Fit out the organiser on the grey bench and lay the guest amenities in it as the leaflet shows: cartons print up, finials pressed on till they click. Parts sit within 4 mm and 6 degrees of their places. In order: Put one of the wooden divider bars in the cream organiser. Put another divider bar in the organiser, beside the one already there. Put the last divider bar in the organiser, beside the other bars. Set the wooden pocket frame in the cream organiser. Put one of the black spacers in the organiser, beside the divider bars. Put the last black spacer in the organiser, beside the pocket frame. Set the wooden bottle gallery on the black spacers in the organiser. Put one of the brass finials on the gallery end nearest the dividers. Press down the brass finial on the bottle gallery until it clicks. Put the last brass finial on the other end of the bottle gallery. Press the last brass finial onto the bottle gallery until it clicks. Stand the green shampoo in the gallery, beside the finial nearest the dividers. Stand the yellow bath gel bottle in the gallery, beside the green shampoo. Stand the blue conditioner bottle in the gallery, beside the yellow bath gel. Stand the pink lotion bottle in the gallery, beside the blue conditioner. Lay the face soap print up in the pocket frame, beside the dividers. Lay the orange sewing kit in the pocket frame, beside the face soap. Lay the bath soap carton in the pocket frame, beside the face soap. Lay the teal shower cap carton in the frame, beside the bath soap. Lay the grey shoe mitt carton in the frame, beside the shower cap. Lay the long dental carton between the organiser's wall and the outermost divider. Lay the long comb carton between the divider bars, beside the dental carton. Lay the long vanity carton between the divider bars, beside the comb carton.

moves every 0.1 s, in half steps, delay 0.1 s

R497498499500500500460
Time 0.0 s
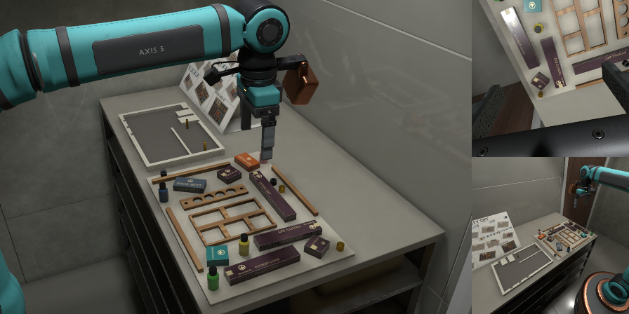C532 R508615448500600500470500595110

R494504507500500500460
R487512519500500500460
R473528543500498500460
R458546569500496500460
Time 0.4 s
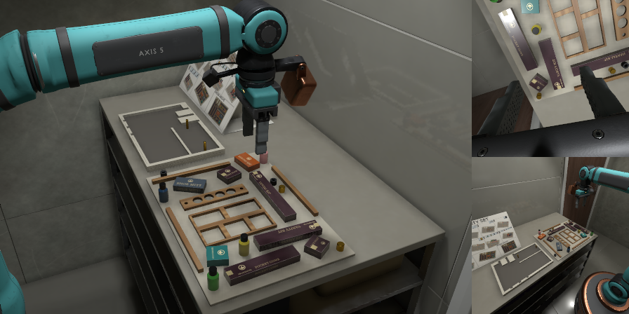C532 R507617450500600500470500595055

R446564591500496500500
R439572604500496500500
R435576610502496499500
R435576610502494499500
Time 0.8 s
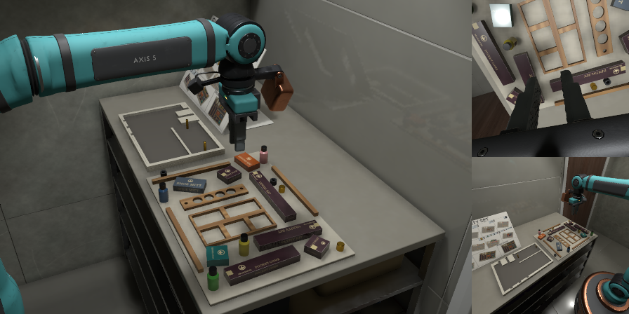C532 R498628466500600499467501594024

R435576610
R435578610502496499500
R435578610503496501500
R435578610503494501500
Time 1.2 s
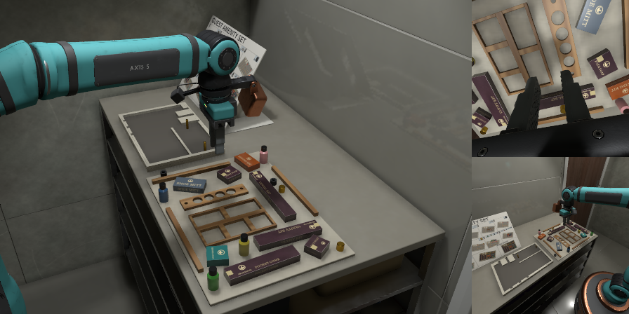C532 R486643486501600499464501593024

R436578607
R436580607502496499500
R441586598502496499500
R447592589503496501500
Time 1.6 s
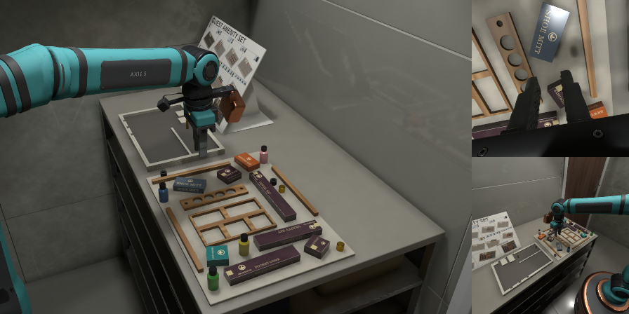C532 R475658506501600499462501592024

R461584565
R477566537
R490540513
R496518502
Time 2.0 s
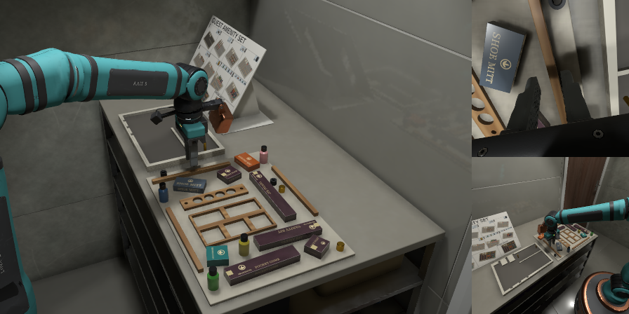C532 R468672517500600500460500592024

hold
R499498498500498500500
hold
hold
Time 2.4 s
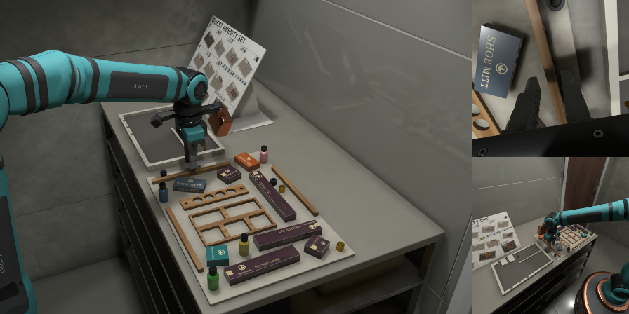C532 R468674517500600500460500592024

hold
hold
R499496498
R498494496
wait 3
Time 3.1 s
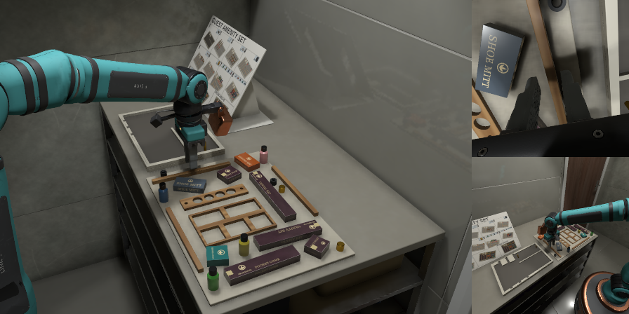C532 R468673517500600500460500591024

R499512498
R502526499
R502536499
R499534498
R498524496
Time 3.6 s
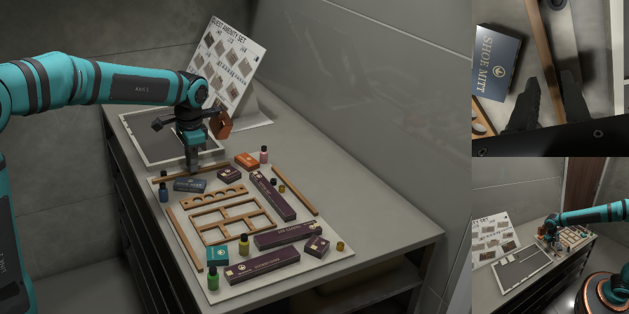C532 R468677517500600500460500591024

R498512496
hold
R499500498500502500475
hold
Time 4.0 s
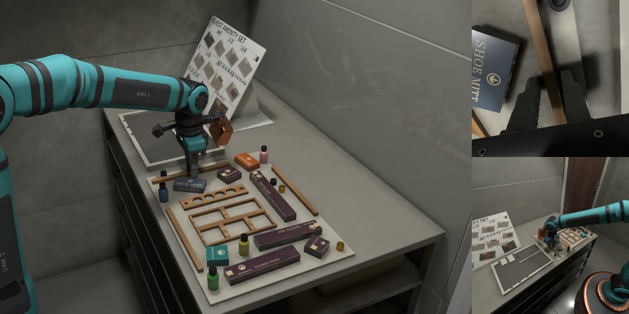C532 R468681517500600500460500591024

hold
hold
R499494498
R499480498
R497462499
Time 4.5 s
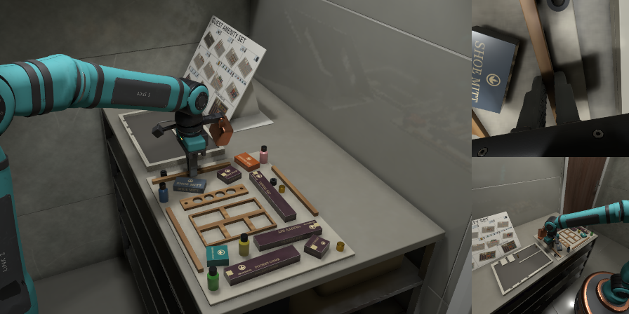C532 R468681517500600500460500592011

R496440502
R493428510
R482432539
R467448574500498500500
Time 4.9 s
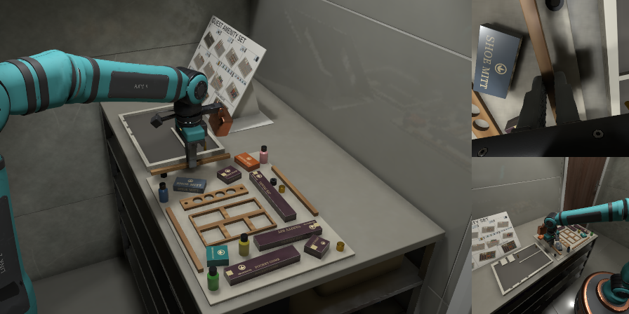C532 R468674518500600500460500592011

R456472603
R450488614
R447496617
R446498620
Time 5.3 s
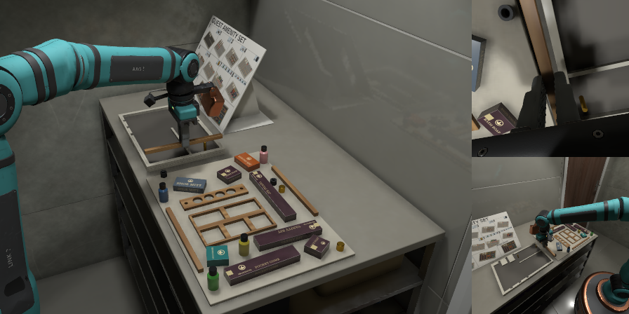C532 R461666534500600499460501591012

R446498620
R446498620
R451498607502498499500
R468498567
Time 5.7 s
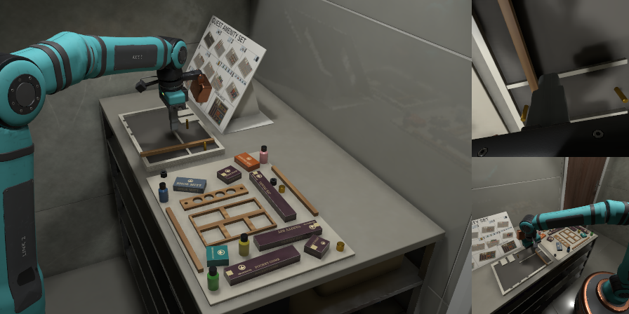C532 R452666557500600499460501591000

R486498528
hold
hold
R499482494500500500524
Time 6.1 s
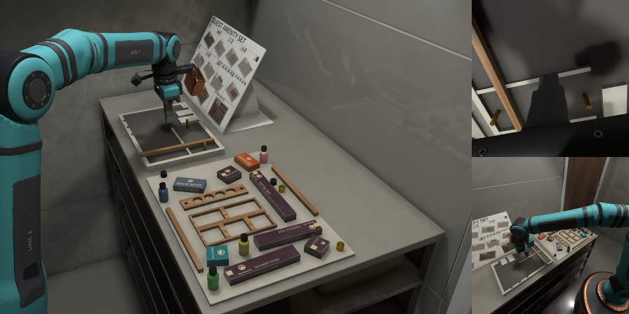C532 R448666565501600499459501591000

R503468483
R518460453
R532472420501500502500
R539502406
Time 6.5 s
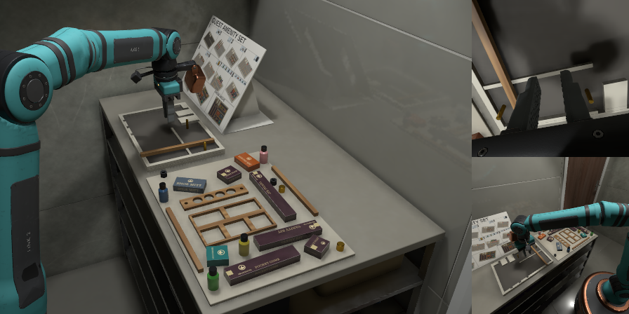C532 R449662563501600499459501591024

R536536412499500503500
R522552442499500503500
R510548469
R501528488
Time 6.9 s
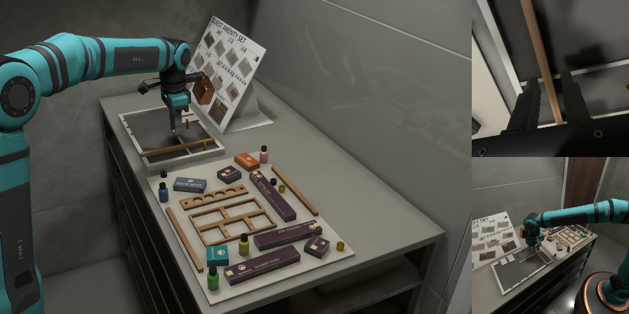C532 R455666548499600500459500591024

hold
hold
hold
R499512498
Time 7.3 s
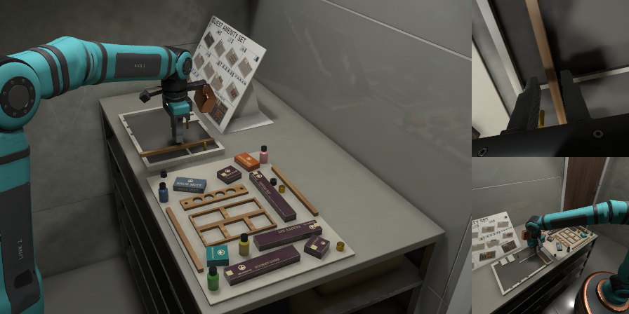C532 R456670547499600499459500591024

R499526498498500501500
R499536498
R499534498
R498524496
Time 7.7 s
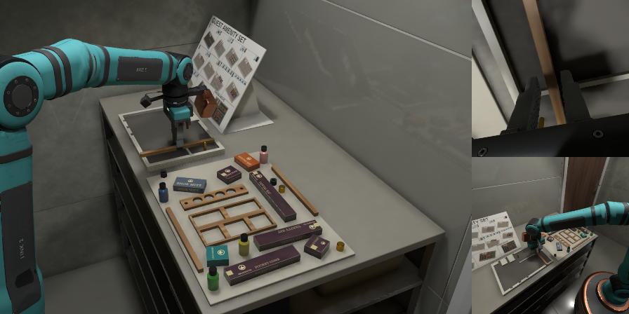C532 R456675547498600498459501591024

R498512496
hold
R499498498500500500476
hold
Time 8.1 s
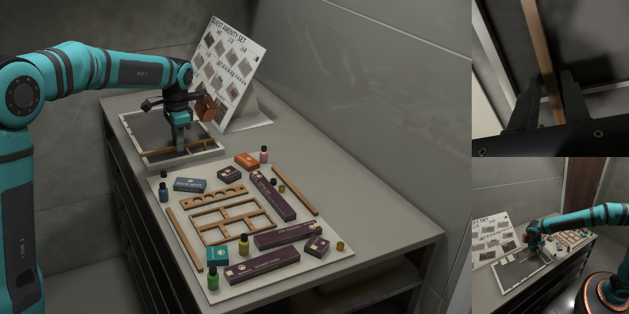C532 R456678546498600498459501591024

hold
R499498498
R499496498
R498484501
R496470506
R487458525
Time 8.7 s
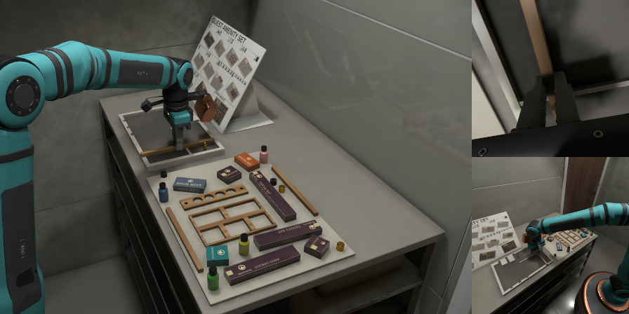C532 R456678546498600498459501591011

R476456550
R466464576502500499500
R457474591
R455482601502500499500
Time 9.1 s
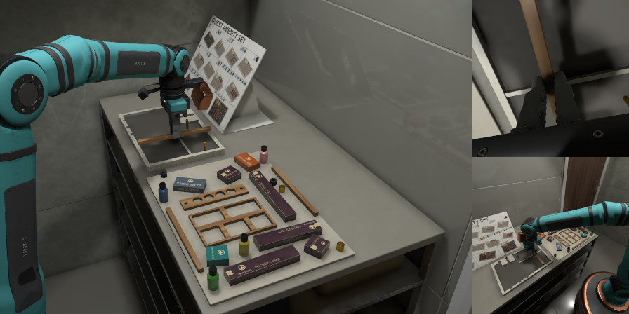C532 R452670555499600498459501591011

R452490604
R453494606502500499500
R453498606
R453500606502500499500
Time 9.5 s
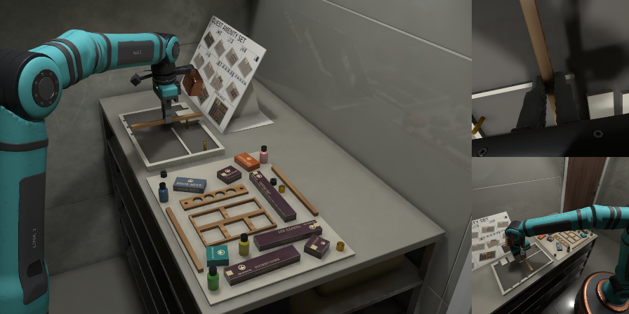C532 R444668574499600499459501591011

R452506604502498499500
R455514601
R459522590
R470528566
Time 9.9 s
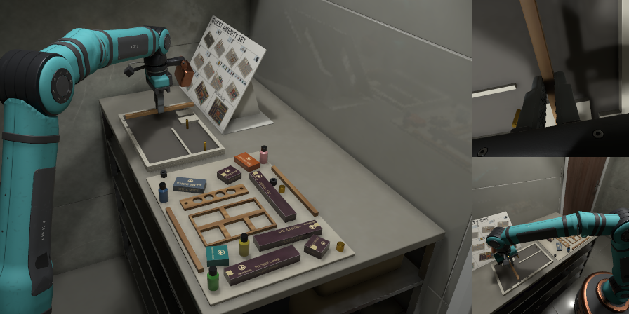C532 R436670593500600499458501591011

R481528537502500499500
R492516512
R496506502
hold
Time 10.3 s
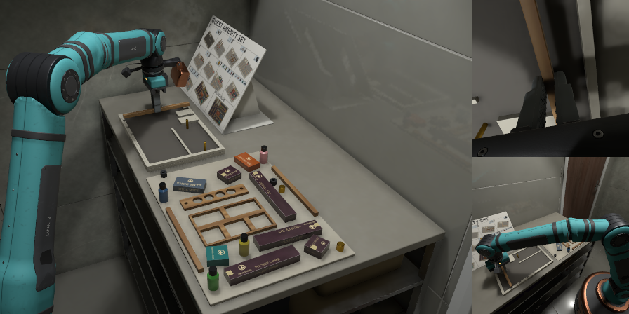C532 R432675603500600500458501591011

hold
hold
R497498497498500505500
R495502498497500508500
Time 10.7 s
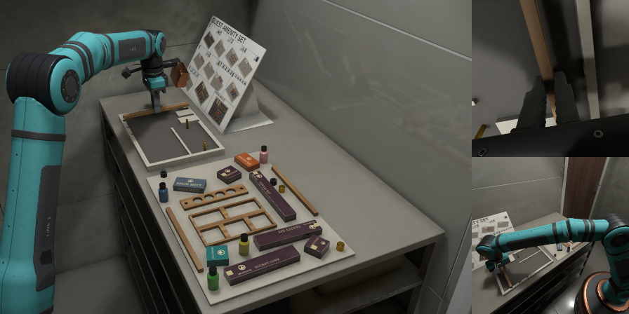C532 R432675603500600500458500591011

R495506498497500508500
R499508498
R501508497
R502506499
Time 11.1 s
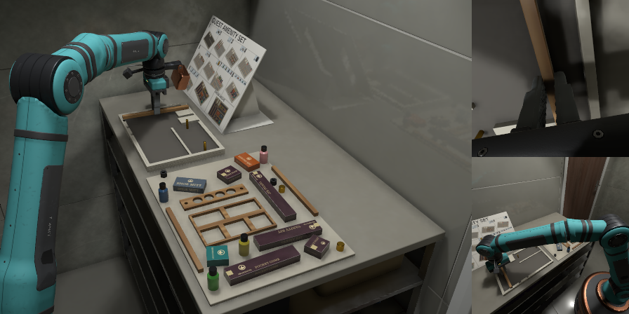C532 R432677603496600498458500591011

R502506499501500497500
R501504497502500495500
R499506498504500494500
R499506498
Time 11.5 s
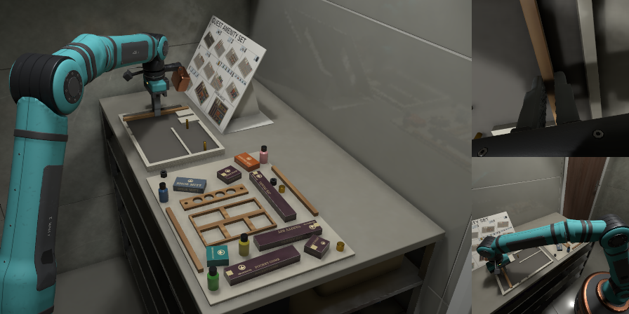C532 R432678603497600498458500591011

R499504498503500497500
R499502498
hold
hold
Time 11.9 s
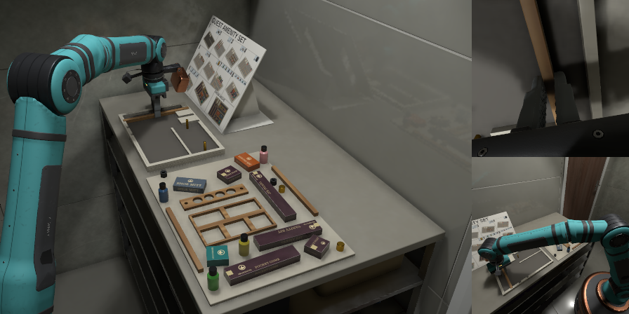C532 R432680603500600500458500591011

R499490498
R499480498
R499470498
R501468497
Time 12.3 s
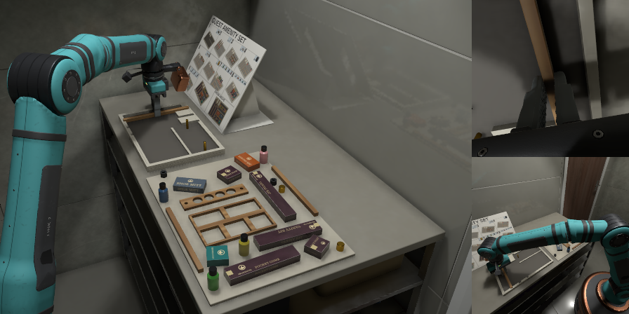C532 R432678603500600500458500591011

R499478498
R499488498
hold
hold
R497500497498500505500
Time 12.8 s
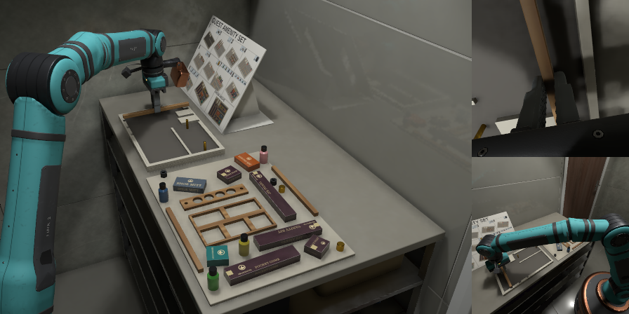C532 R432675603500600500458500591011

R496502495495500509500
R497508497
R498508496
R499508498
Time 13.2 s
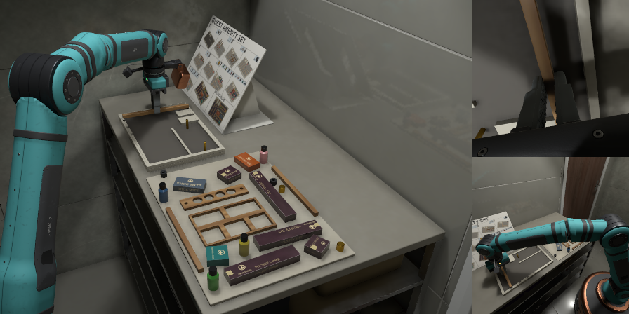C532 R432676603496600498458500591011

R502506499
R502506499501500497500
R501506497503500497500
R499506498504500494500
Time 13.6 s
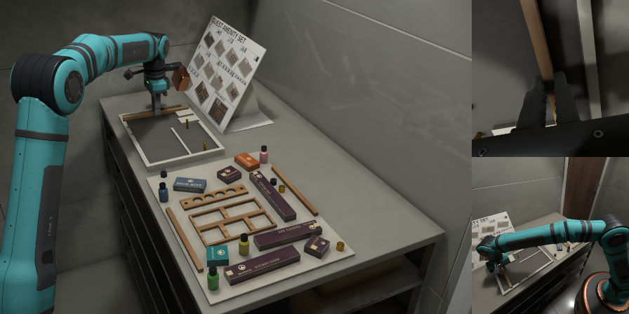C532 R432678603496600498458500591011

R499506498
hold
R499502498501500497500
hold
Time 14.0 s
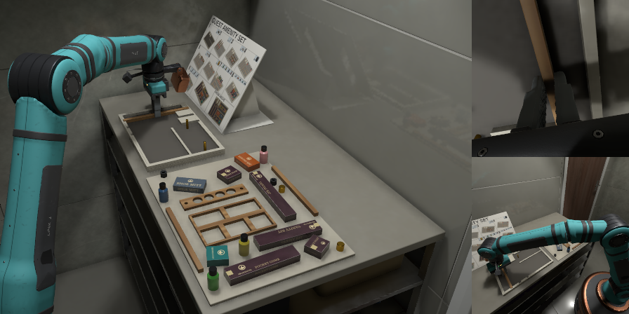C532 R432680603499600499458500591011

hold
hold
R499498498502500499510
R499498498502500499506
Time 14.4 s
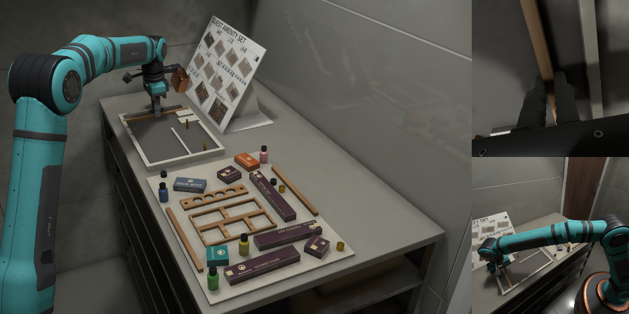C532 R432680603499600499458500591011

hold
hold
hold
hold
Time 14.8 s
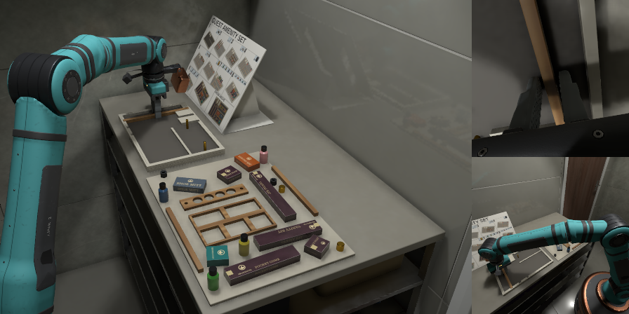C532 R432680603499600500458500591021

hold
hold
R498486496
R498470496
R501452482500496500500
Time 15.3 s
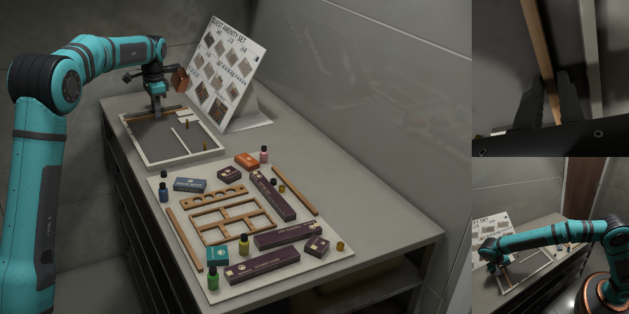C532 R432679603500600500458500591017

R508440459500488500500
R516438432500480500500
R522446405500472500500
R526464386500468500507
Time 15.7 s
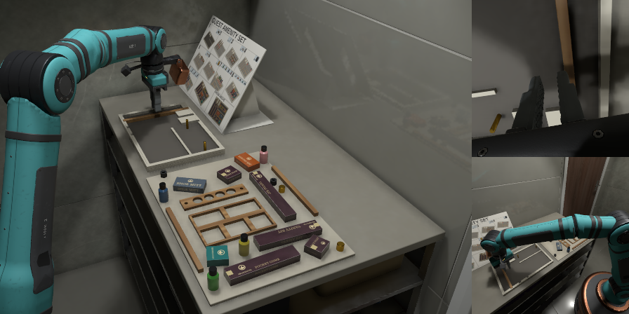C532 R434669595499600500451500587017

R530478371500462500500
R533486361500460500500
R535492356499458498500
R533494352499458498500
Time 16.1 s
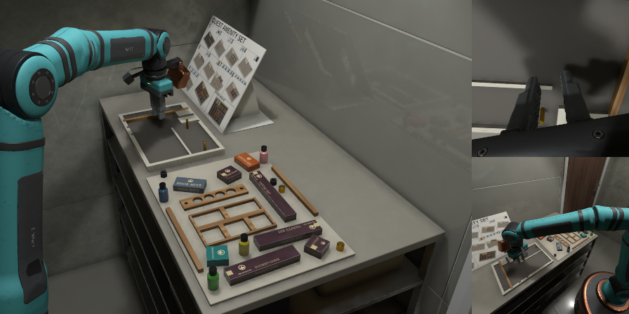C532 R439666571499600500431499573024

R533496352499456498500
R534496349500456500500
R534498349500456500500
R534498349500458500500
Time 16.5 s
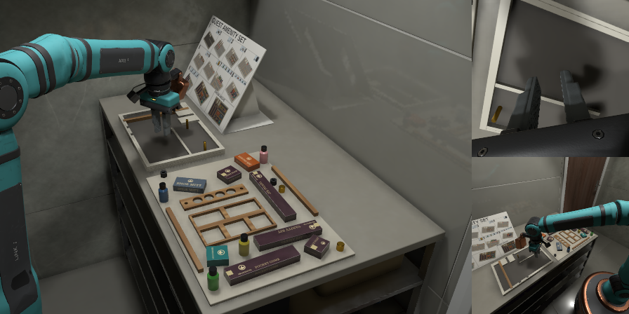C532 R446666545500600500414499551024

R535496351499458498500
R535496351497456499500
R535496351497456499500
R534498349497456499500
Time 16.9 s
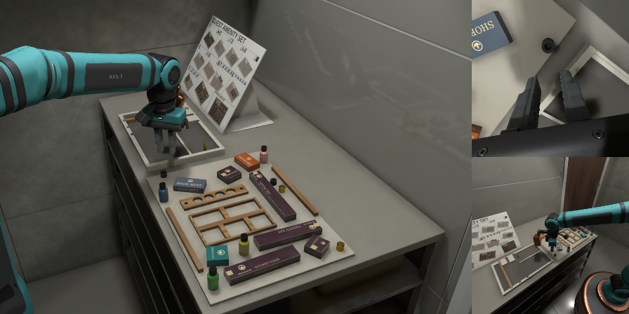C532 R452666518500600500403500525024

R534496349500456500500
R534496349500456500500
R537496350499458498500
R537500350497458499500
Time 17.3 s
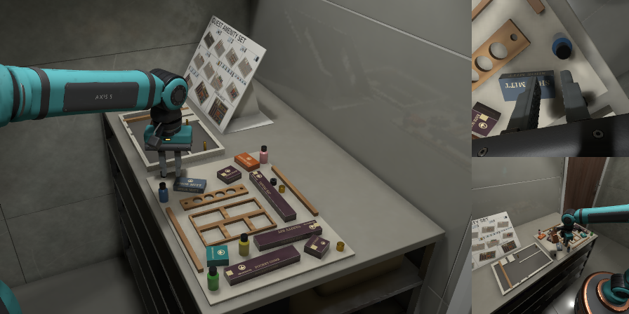C532 R458666490499600501400499497024

R537502350497458499500
R534510354497458499500
R533518361499460498500
R527528388497468499500
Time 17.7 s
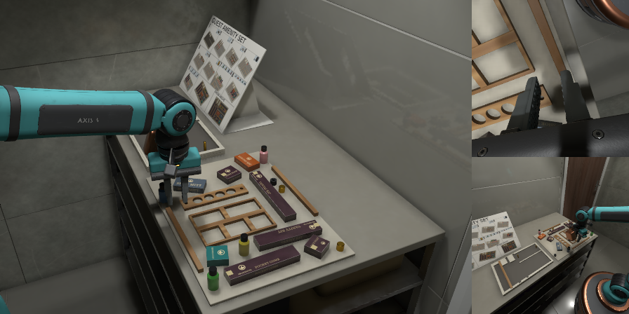C532 R465667464499600501404500471024

R519534424497478499500
R509528461
R504516485497496499500
hold
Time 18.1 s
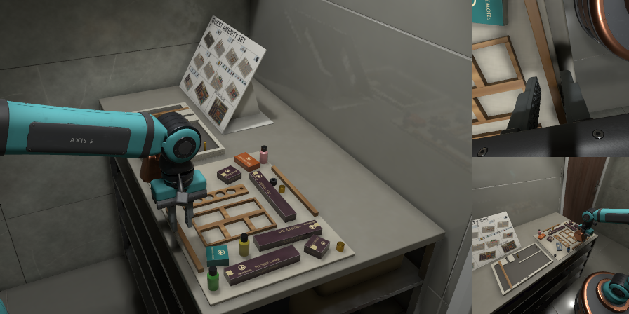C532 R468673451499600501409500458024

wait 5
R498498501
hold
hold
hold
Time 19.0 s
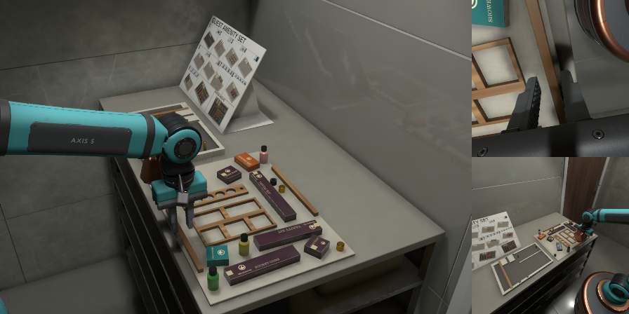C532 R468673451500600500409500458024

R497514499
R498528501
R498538501
R500536500
R499526498
